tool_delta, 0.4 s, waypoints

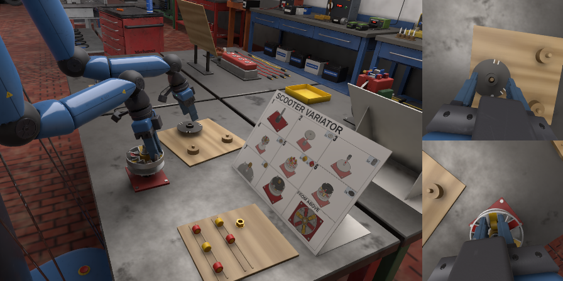R -154 502 817, 26 97 -2, -7 0 -100, 23. L -66 514 1134, 29 94 18, 54 -1 -84, 60. Base. Camera 599, 2 49 87, 100 -4 0

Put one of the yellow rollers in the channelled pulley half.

R500500500500500500506 L500500500 B500500500
